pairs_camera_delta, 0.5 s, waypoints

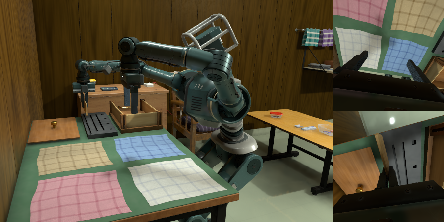R -439 -33 1474, -2 96 27, 93 -8 36, 5. L -128 -17 978, -2 96 26, -34 -25 91, 110. Base. Camera 458, 2 -96 -26

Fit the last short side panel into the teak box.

R: position x=+42 y=-59 z=+11 rotation rx=+0.0 ry=-13.0 rz=-3.6 grip=-5 | L: position x=+0 y=+0 z=+0 | base forward=+0 left=+0 turn_left=+0.0
